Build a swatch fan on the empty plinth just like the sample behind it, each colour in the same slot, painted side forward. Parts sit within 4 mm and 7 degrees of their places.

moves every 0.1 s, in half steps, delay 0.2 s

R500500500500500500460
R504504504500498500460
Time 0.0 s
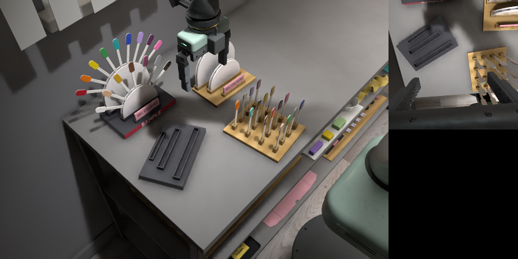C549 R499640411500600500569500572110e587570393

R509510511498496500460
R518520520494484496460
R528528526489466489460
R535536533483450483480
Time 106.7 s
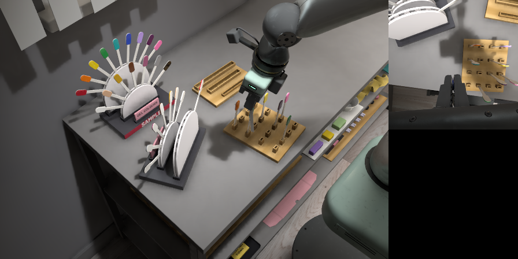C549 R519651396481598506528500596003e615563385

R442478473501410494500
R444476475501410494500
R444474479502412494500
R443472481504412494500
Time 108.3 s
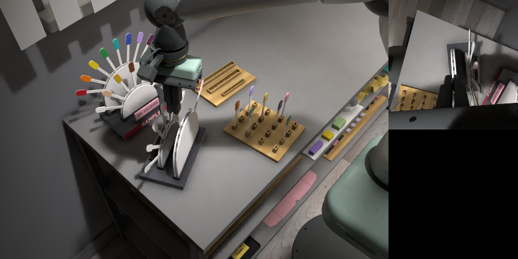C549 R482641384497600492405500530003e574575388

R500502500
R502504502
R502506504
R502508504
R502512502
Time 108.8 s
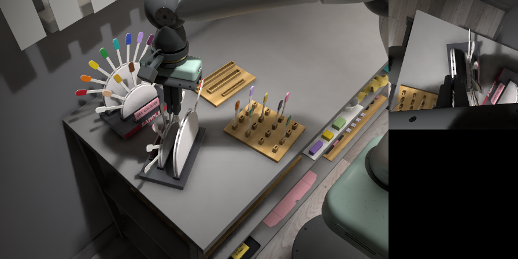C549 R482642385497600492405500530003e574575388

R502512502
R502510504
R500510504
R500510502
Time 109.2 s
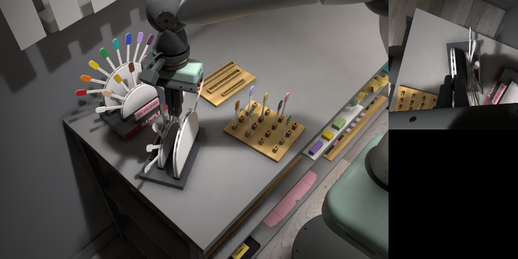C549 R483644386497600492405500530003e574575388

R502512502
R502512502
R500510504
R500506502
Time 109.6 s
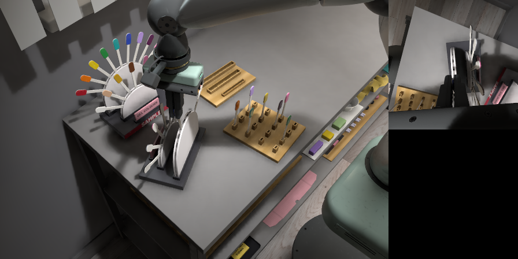C549 R483646386497600492405500530003e574575389

R500504500500500500519
hold
hold
hold
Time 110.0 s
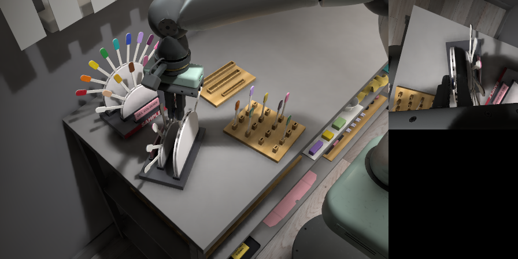C549 R483647386497600492405500530022e574575389

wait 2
R502490502
R503482508
R510486525
R520498546498502500500
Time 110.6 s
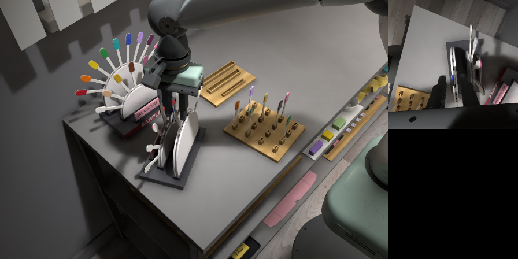C549 R483646387497600492405500530022e575575389

R541514566492512501500
R558528577486522505500
R574532576481530508500
R585536567479534510500
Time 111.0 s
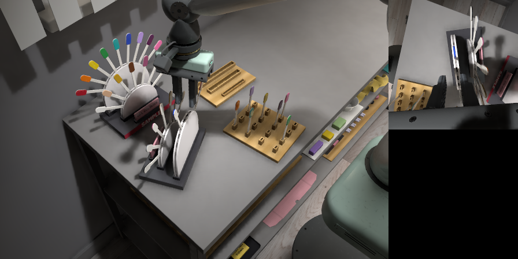C549 R491648400494599486408500538022e582572393

R589538560479532512500
R586540553483530513500
R573542544489520507500
R555542533496508502500
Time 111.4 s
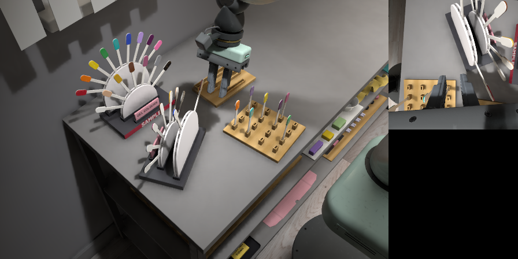C549 R510657414481595474420500560022e598566395

R530536521
R513526507500500500500
R502516500
hold
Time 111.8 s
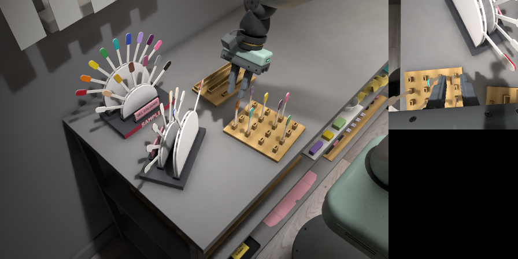C549 R518664419478594473422500563022e600566396

hold
R500498500
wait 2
R500510500
R498524500
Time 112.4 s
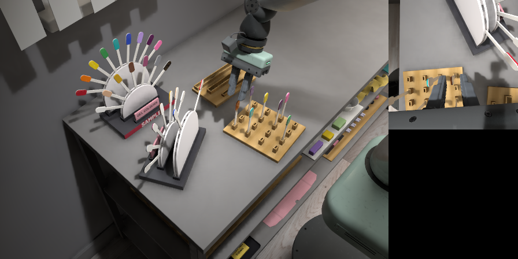C549 R518665419478594473422500563022e600566396

R498538500
R500546500
R502538500
R500524500
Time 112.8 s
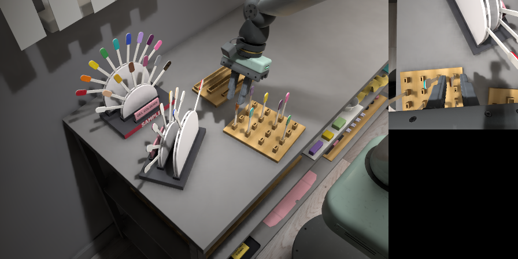C549 R518672419479594473422500563022e596567398

R500512500
R500504500500500500478
hold
hold
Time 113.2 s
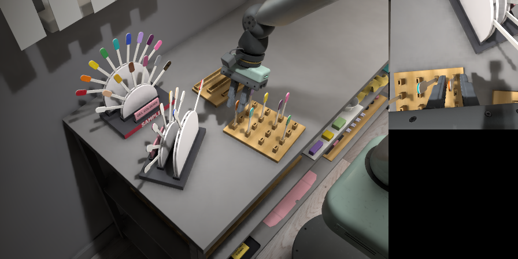C549 R518676419479594473422500563022e595568399

hold
R500498500
R500488500
R500474502502502498500
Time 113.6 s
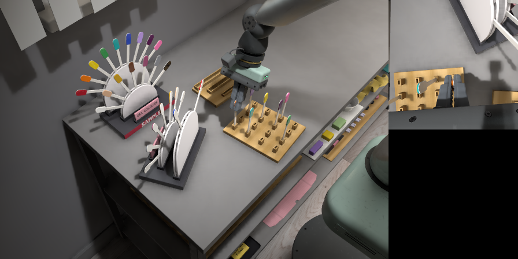C549 R518676419479594473422500563003e595568399

R500458504502512496500
R498450506504526494500
R495450510509548489500
R493458513511570483500
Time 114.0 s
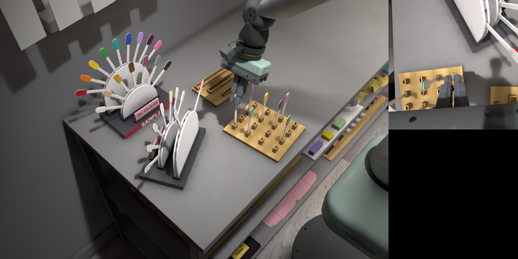C549 R518666420478595479432501573003e599566396

R491464517512582481500
R490468519510584479500
R490472519504584476500
R488476521500586476500
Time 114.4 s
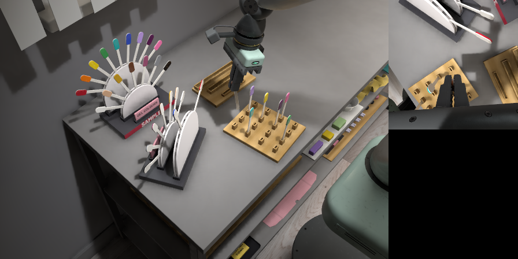C549 R516658423487599498486500599003e601565392

R486478519496586476500
R485478517492586475500e441518505
R483478517490586479500
R479480512486584481500
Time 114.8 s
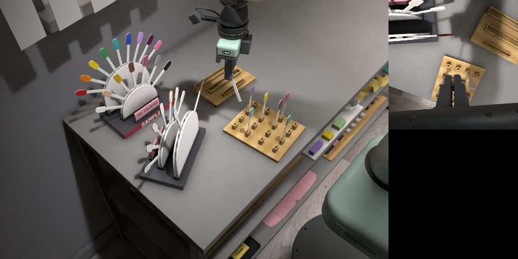C549 R513653427503600498542501591003e591568394

R479482512481584482500
R475484512481584486500
R469484509479584490500
R465488507476584494500
